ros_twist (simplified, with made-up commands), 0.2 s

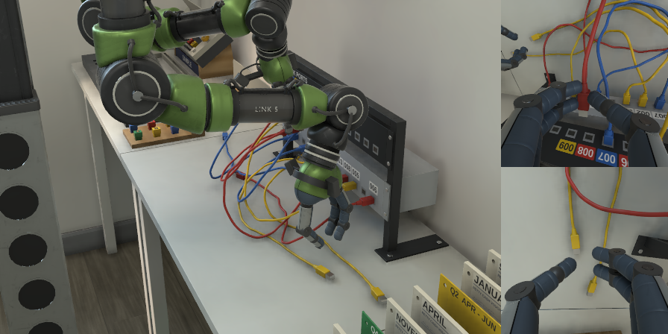R 377 -266 886, 17 3 -98, 94 29 17, 18, tips 0 -18 146, 12 17 147, -12 17 147. L 407 -54 1014, 16 -27 -95, 15 96 -25, 7, tips 0 12 144, 12 -11 146, -12 -13 146. Base. Camera -114 -1194 1527, 32 84 -43, 93 -37 -3

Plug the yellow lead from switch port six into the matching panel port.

right_twist: {linear: {x: 0.000, y: -0.002, z: -0.001}, angular: {x: 0.00, y: 0.00, z: 0.00}}
right_gripper: {position: 0.019}
right_thumb: {thumb_x: 0.000, thumb_y: 0.000, thumb_z: 0.000}
right_index: {index_x: 0.000, index_y: 0.000, index_z: 0.000}
right_middle: {middle_x: 0.000, middle_y: 0.000, middle_z: 0.000}
left_twist: {linear: {x: 0.140, y: -0.007, z: -0.020}, angular: {x: 0.25, y: 0.29, z: 0.15}}
left_gripper: {position: 0.000}
left_thumb: {thumb_x: 0.000, thumb_y: 0.000, thumb_z: 0.000}
left_index: {index_x: 0.000, index_y: 0.000, index_z: 0.000}
left_middle: {middle_x: 0.000, middle_y: 0.000, middle_z: 0.000}
cmd_vel: {linear: {x: 0.000, y: 0.000}, angular: {z: 0.00}}
